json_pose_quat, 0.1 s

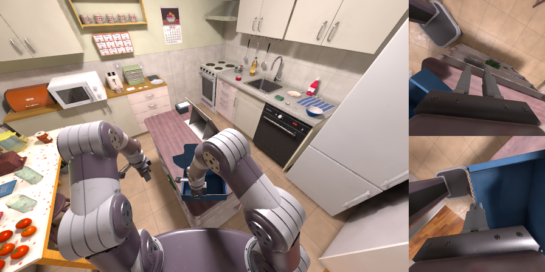R 323 34 1045, -1 1 -100, 100 0 -1, 2. L 400 304 1104, -1 1 -100, 70 71 0, 28. Base. Camera 24 0 1753, 73 0 -69, -1 -100 0
{"right": {"position": [0.323, 0.034, 1.045], "rotation": [0.007, -0.706, -0.709, -0.003], "gripper": 0.002}, "left": {"position": [0.400, 0.304, 1.104], "rotation": [0.006, -0.378, -0.926, -0.005], "gripper": 0.028}, "base": [0.000, 0.000, 0.000]}

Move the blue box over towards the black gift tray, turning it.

{"right": {"position": [0.323, 0.035, 1.046], "rotation": [0.005, -0.706, -0.708, -0.003], "gripper": 0.000}, "left": {"position": [0.400, 0.305, 1.103]}, "base": [0.010, -0.048, 0.122]}
